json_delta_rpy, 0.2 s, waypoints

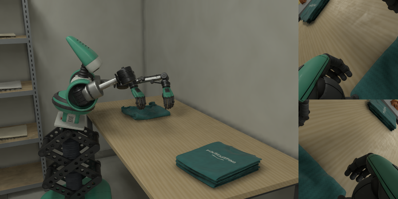R 468 1 102, -4 7 -100, 46 -89 -8, 42, tips 15 18 124, 21 75 125, 4 75 125, -12 76 121, -27 78 109. L 666 47 75, 1 8 -100, 3 100 8, 39, tips 15 -20 124, 21 -74 125, 4 -74 125, -12 -74 122, -27 -76 109. Base. Camera 149 -2053 707, 18 95 -26, 98 -19 -2

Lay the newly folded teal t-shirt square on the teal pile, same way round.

{"right": {"position": {"x": 1.3, "y": -1.9, "z": -2.8}, "rotation": {"roll": -0.1, "pitch": 0.0, "yaw": -1.8}, "thumb": {"thumb_x": 0.3, "thumb_y": 0.1, "thumb_z": -0.1}, "index": {"index_x": -0.1, "index_y": -0.7, "index_z": 0.1}, "middle": {"middle_x": 0.0, "middle_y": 0.8, "middle_z": 0.1}, "ring": {"ring_x": 0.0, "ring_y": -0.2, "ring_z": -0.1}, "little": {"little_x": 0.1, "little_y": -0.1, "little_z": 0.1}}, "left": {"position": {"x": -0.6, "y": 0.5, "z": -3.9}, "rotation": {"roll": 0.1, "pitch": 0.0, "yaw": -0.1}, "thumb": {"thumb_x": 0.2, "thumb_y": 0.2, "thumb_z": -0.1}, "index": {"index_x": 0.0, "index_y": -0.1, "index_z": 0.0}, "middle": {"middle_x": 0.0, "middle_y": 1.0, "middle_z": -0.3}, "ring": {"ring_x": 0.0, "ring_y": -0.6, "ring_z": 0.0}, "little": {"little_x": 0.0, "little_y": -0.8, "little_z": 0.0}}, "base": {"forward": 0.1, "left": 0.1, "turn_left": 0.0}}
